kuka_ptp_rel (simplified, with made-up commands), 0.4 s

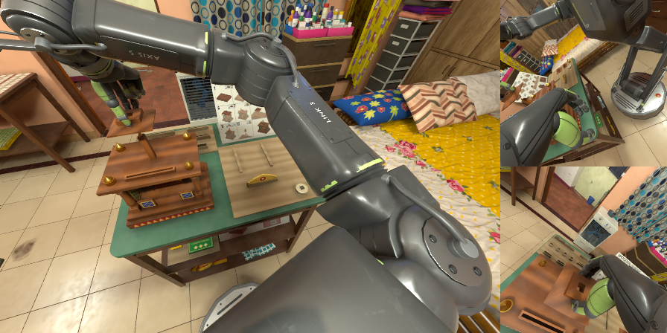R joints 106 9 -81 74 -115 100 -102, 572 -8 1119, 0 0 -100, 95 -32 0, 47, tips 15 15 124, 24 77 126, 6 77 125, -10 43 56, -22 41 51. L joints 124 71 -114 102 138 -86 -73, 367 292 1039, -2 1 -100, 23 97 0, 33, tips 15 -23 124, 24 -71 125, 6 -71 126, -10 -40 66, -21 -39 60. Torso joints 382. Base. Head -34 48. Camera 88 -41 1350, 55 -38 -74, -56 -83 0

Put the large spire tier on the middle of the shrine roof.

R: PTP_REL {A1 -1.21, A2 0.10, A3 -0.83, A4 1.19, A5 -0.67, A6 -0.75, A7 1.37}
R: GRIP(31.6)
R: SET_thumb({thumb_x 0.6, thumb_y 0.0, thumb_z -0.5})
R: SET_index({index_x -0.1, index_y -1.0, index_z -0.4})
R: SET_middle({middle_x 0.0, middle_y -1.4, middle_z 0.0})
L: PTP_REL {A1 0.02, A2 0.13, A3 0.00, A4 0.03, A5 -0.02, A6 -0.06, A7 -0.05}
L: GRIP(33.2)
